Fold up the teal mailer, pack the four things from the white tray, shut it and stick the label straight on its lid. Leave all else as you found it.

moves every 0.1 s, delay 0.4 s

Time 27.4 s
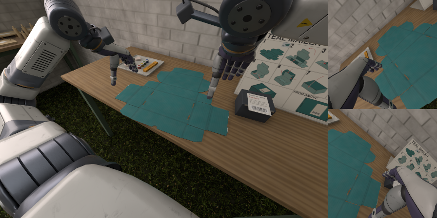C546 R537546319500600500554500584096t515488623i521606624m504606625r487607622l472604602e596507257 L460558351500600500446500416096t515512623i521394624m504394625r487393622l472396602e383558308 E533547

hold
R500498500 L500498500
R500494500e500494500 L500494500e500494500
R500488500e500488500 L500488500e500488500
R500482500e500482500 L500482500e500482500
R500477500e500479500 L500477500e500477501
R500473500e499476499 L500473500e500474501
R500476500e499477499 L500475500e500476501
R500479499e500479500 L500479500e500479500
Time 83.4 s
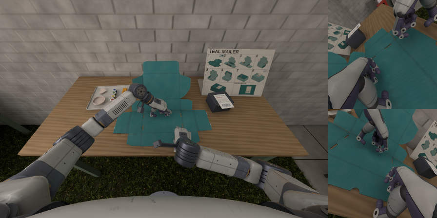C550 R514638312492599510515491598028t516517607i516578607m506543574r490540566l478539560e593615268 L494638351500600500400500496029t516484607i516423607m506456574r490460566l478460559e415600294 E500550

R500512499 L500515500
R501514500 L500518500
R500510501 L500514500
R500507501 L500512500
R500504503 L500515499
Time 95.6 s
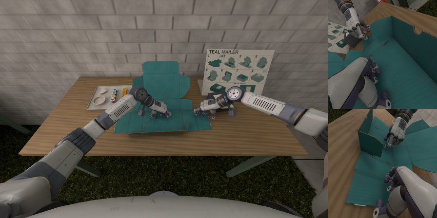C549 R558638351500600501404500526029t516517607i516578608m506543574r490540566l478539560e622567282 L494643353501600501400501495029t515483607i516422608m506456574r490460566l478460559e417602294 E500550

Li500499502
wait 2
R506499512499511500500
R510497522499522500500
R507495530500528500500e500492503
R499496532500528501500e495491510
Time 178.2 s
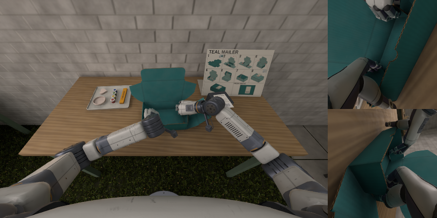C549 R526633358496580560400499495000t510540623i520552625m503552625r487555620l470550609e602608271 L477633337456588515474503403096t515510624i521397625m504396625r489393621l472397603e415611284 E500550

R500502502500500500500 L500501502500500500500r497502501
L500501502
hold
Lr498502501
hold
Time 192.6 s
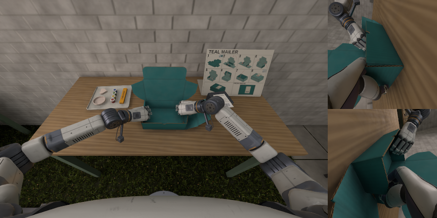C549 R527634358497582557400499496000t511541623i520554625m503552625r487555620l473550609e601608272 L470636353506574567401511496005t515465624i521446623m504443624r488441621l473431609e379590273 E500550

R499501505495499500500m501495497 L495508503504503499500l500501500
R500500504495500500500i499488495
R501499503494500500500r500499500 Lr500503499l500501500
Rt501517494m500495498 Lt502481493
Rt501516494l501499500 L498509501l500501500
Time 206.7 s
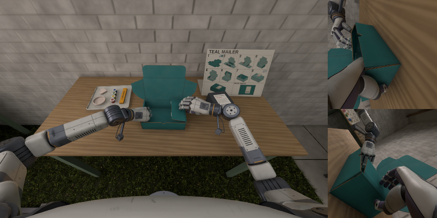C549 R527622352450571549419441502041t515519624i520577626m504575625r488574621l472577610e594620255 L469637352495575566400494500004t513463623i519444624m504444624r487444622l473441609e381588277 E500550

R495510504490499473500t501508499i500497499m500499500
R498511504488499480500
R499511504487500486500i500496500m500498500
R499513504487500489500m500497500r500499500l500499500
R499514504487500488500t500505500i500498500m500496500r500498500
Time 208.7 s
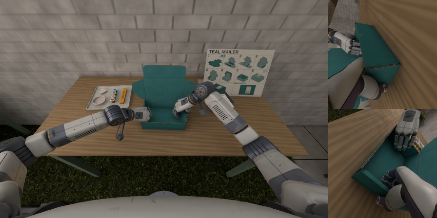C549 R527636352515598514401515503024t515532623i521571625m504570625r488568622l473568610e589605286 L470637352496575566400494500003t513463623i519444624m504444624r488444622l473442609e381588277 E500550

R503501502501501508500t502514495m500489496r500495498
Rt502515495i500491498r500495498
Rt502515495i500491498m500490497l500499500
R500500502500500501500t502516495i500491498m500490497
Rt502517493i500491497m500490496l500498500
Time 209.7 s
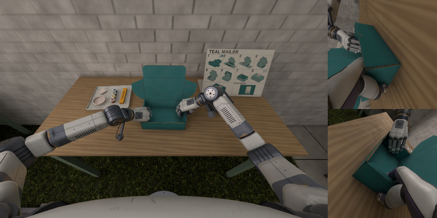C549 R529636352497599514400497503005t515541621i521561623m504561624r488562620l472565610e592608280 L469637352495575566400494500004t513463623i519444624m504444624r488444622l473442609e381588276 E500550

R499501496522501503500t501508498i500498500m501494498r500499500
R499500495528501503500t501506499i500499500
R499501496529502502500t501505499i499500500m500495498
R499502496527502501500t500506498i500499500m500494498l501498499
R499503497523502500500
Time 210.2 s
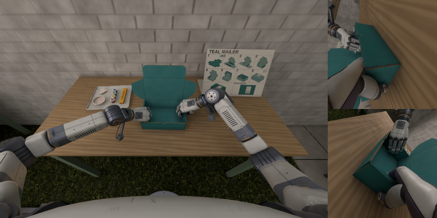C549 R529636352496597525400495503004t515540622i521560623m504560624r488562621l472562610e594609277 L469637352495575566400494500004t513463623i519444624m504444624r488444622l473442609e381588276 E500550

R500505499515501500500t500506498
R500507500m500495498l500499500
R500510501502500500500l499500500
R500514500e496506494
R500516500501500499500
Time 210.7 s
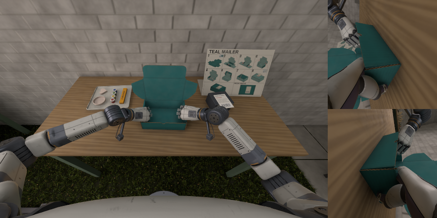C549 R528636352495578562400492503006t515538623i521560624m504559625r488561621l472562609e600615258 L469637352496575566400494501003t513463623i519444624m504444624r488444622l473442609e381588277 E500550

R500518500t501509497i500501500m500498499l500499500
R501519501
R501519501
hold
R501519501
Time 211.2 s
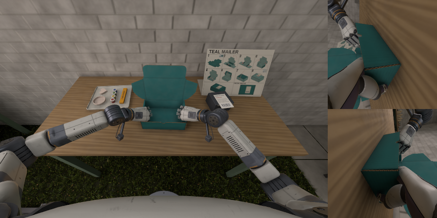C549 R528636352496575566400491504006t514538623i521559624m504559625r488561621l472562609e599617257 L470637352496575566400494501004t513463623i519444624m504444624r488444622l473442609e381588277 E500550

hold
Lt503473488i501512495r500503499l500501500
hold
R500511501503498495500t503511497i500498500m500497499l501498500 L498505504501501498500t502478491i501509497m500504499
R498502502503498491500 L497498507500501494500t502481493i500507498m500503499r500502499
R498499510503498492500 L496497514501500494500t501483494i500505498m500502499r500501499
R498499521503497496500m500496499 L497497520501499496500t501486495i500504498
R500500520t500504499i500499500m500498500 L499499516t500493498i500502499m500501499r500502500
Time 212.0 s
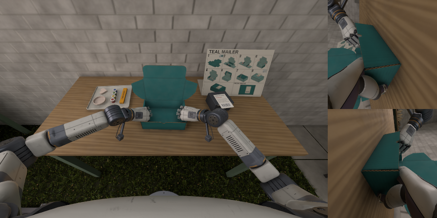C549 R528636352496576565400492504006t513538623i521560624m504559625r488561621l472562609e599617257 L470637352496575566400494500004t513463623i521444624m504444624r487444622l473443609e381588277 E500550

R501501511t499499500i500500499m500500499r500501500l500501500 Lt501500500i500499500m500501500r500501500
Rt499497500i500502500m500502500r500503500l500504500 L500500501t500502500i500498500m500498500r500498500l500498500
Rt499495500i500504500m500504500r500505500l500506500 L500500500t500504499i500495500m500496500r500496500
Rt500486501i500512501m500509500r500510500l499513500 Lt501513500i500487501m500488500r500488500l500489500
Rt500487501i500510501m500509500r500508501l500509500 Lt501513500i500487501m500488501r501491499
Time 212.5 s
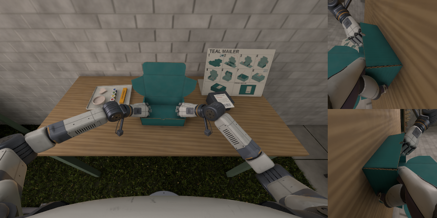C550 R528635357501575566400501500006t515540623i521561624m504560625r488561621l473560609e598615263 L469635357500575566400500500005t513464624i522444624m504443624r487443622l473443609e381586278 E500550

R500501500t501490501i500504501l500507500 Lt501509501i499492501r501492499l500491500
Rt501495500i500500501 Li499497500r500495499l500492500
Ri500499500 Lt501500500r500496500
hold
Rt500499500
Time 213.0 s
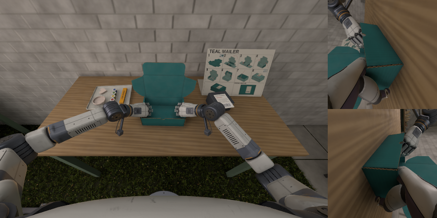C550 R528635358500575567400500500030t514526624i521572625m504570625r488571621l473572609e597615263 L469635358500575566400500500031t514477624i522430625m504431625r487433622l473433609e381586278 E500550

hold
R500499500 L500498500
R500496500 L500495500
R500488500 L500488500
R500480500 L500480500
R500473501492500500500 L500474502492499500500
R499470503480500501500 L500471503480499500500
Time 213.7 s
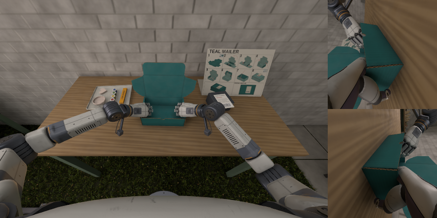C550 R528635358500575567400500500033t515523624i521571625m504571625r488572622l473574610e597615263 L469636358500575566400500500033t515478624i521429625m504429625r488428622l473426609e381586278 E500550

R498465504470500501500 L501466504470500500500
R499463503464500500500t500502500i500498500m500498500r500498500l500498500 L501463502464501500500t500503500i500497500m500497500r500497500l500497500
R510463499468507504500t500504500m500499500e488477536 L490468489473500499500t500506500i500494500m500493500r500494500l500494500
R524468496477518510500t500501500i500499500m500499500l500499500e503490507 L472481473488499500500m500494500
R534474492484526514500l500499500 L456495477500497500500
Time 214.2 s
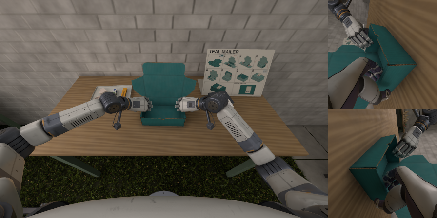C549 R528625358500582557400500500033t515522624i521571625m504571625r488572622l473574610e597611272 L469625358499582557400500499033t515478624i521429625m504429625r488428622l473426609e381580283 E500550

R537475492487528515500t500499500 L450500498504497500500
R538477495487529514500 L451503525505497500500
R537478497486528514500 L455504541504497501500
R537477495486528514500 L457504548503497501500
R536477493487528514500 L457503547503497501500
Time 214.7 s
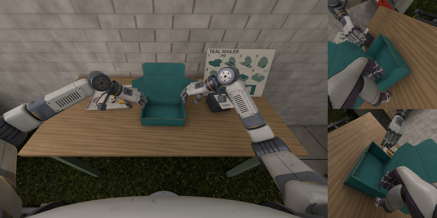C550 R535609355493599515403490522030t515524624i521569625m504570625r488570622l473572610e596602283 L459614350499596526400500498045t515483624i521423625m504423625r488422622l473420609e378571283 E500550

R526483494491520510500 L457502546504497500500e511499515
L457502547504497500500
R501499501499502501500 L457503548504497501500
L456504548504497501500
L463514539504497501500
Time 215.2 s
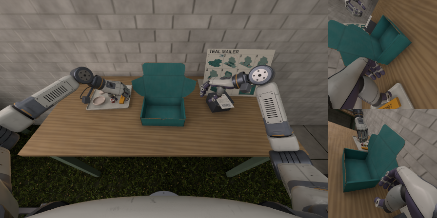C550 R553597351472596500430479569030t515524624i521569625m504570625r488570622l473572610e606602273 L435615369497595533400500493045t515484624i521423625m504423625r488422622l473420609e377571282 E500550

L473529529503498501500
L485529516
L494516507
hold
hold
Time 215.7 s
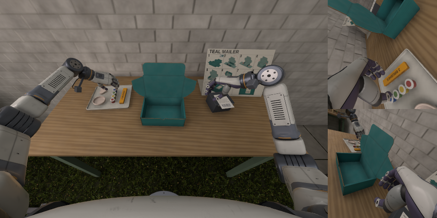C550 R556595351467595499437479575030t515524624i521569625m504570625r488570622l473572610e607602271 L414617392496592539401501488045t515484624i521423625m504423625r488422622l473420609e387571293 E500550

hold
hold
hold
R501500499
hold
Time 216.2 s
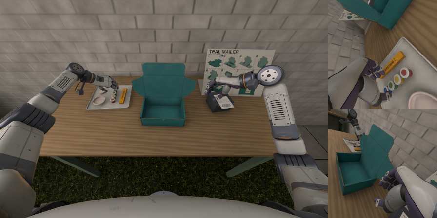C550 R556595351467595499437479575030t515524624i521569625m504570625r488570622l473572610e607602272 L410625396495592540401500487045t515484624i521423625m504423625r488422622l473420609e393573298 E500550

hold
hold
L500512503501500500500
L501523505
L502527504
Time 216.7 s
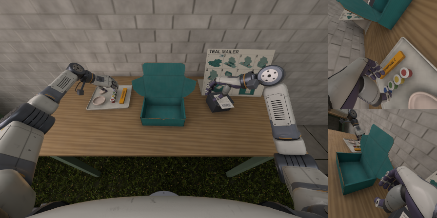C550 R556595351467595499437479575030t515524624i521569625m504570625r488570622l473572610e607602271 L410625396495592540401500487045t515484624i521423625m504423625r488422622l473420609e393573298 E500550

L501522502
L500516500
L500510499t500494500i500504500m500505500r500505500l499504500
hold
L499502500i500504500m500505500r500505500l500505500
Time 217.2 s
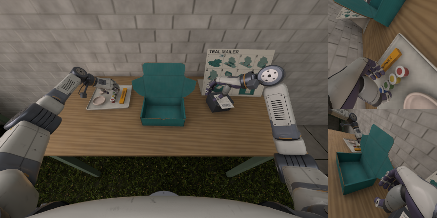C550 R556595351467595499437479575030t515524624i521569625m504570625r488570622l473572610e607602271 L411632398495591540401500487045t515484624i521423625m504423625r488422622l473420609e397575299 E500550

Lt500496500i500504500m500505500r500505500l500505500
Lt500497500i500504500m500505500r500505500l500505500
Lt500497500i500504500m500505500r500505500l500505500
Lt500497500i500504500m500505500r500505500l500505500
Lt500496500i500504500m500505500r500505500l500505500
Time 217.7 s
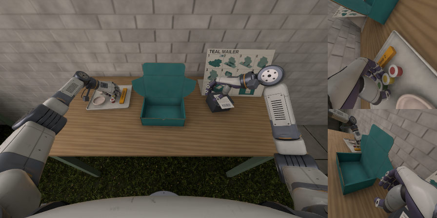C550 R556595351467595499437479575030t515524624i521569625m504570625r488570622l473572610e607602271 L411637398495591540401500487036t515478624i521427625m504427625r488427622l472424609e399577300 E500550

Li500504500m500505500r500505500l500505500
Lt500496500i500504500m500505500r500505500l500505500
Lt500496500i500504500m500506500r500505500l500505500
Lt500498500i500504500m500501499r500505500l500505500
Lt500501500i500504500m500500499r500505500l500505500
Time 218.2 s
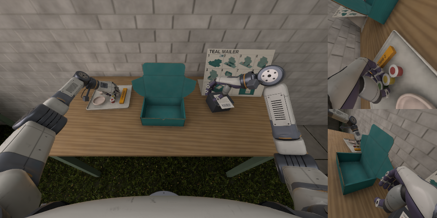C550 R556595351467595499437479575030t515524624i521569625m504570625r488570622l473572610e607602271 L411637398495591540401500487024t515474624i521433625m504435625r488435622l472432609e399577300 E500550

Li500504500r500505500l500505500
Li500504500r500501500l500505500
Li500504500l500505500
Li500505500l500504500
Lt500496499i500501500r500501500l500499500
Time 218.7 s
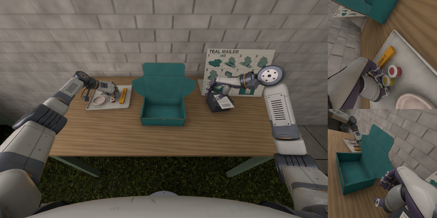C550 R556595351467595499437479575030t515524624i521569625m504570625r488570622l473572610e607602271 L411637398495591540401500487016t515471624i521439625m504439625r488442622l472439609e399577300 E500550

Lt500491498i500501499m500501500
Lt500489497i500502498m500502499r500502499
L500499500t500491498i500503498
L501493500i500505498r500503499
L500485500r500502499
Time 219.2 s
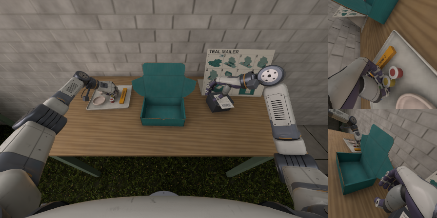C550 R556595351467595499437479575030t515524624i521569625m504570625r488570622l473572610e607602271 L411637398495591540401500487016t515473624i521444626m504439625r488443622l472446609e399577300 E500550

L500472500t499494499m500502500e486488496
L500464500
L500473499t499492498m500503499
L500489499t499491498i500505499
Lt499490497i500506498
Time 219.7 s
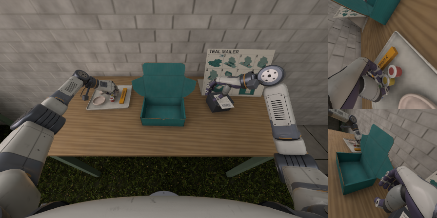C550 R556595351467595499437479575030t515524624i521569625m504570625r488570622l473572610e607602271 L411634398495591540401500487013t516469624i521443625m504439625r487445621l472444609e398576299 E500550

hold
Lt499490497i499507498m500504499l500501500
hold
hold
L501499501
